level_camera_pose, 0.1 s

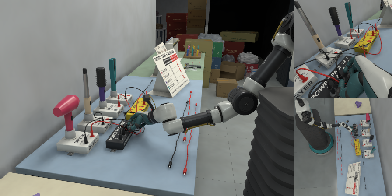R -92 528 1045, -77 63 -12, -15 1 99, 11, tips 17 28 107, 17 66 108, 6 44 71, -10 40 64, -22 39 57. Base. Camera 1379, 0 34 94, 100 0 0
R477632511423563488485501599011t500500500i500500500m500500500r500500500l500500500 B500500500

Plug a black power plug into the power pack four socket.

R480627512425566489485500599011t500501500m500500502r500500502l500500501
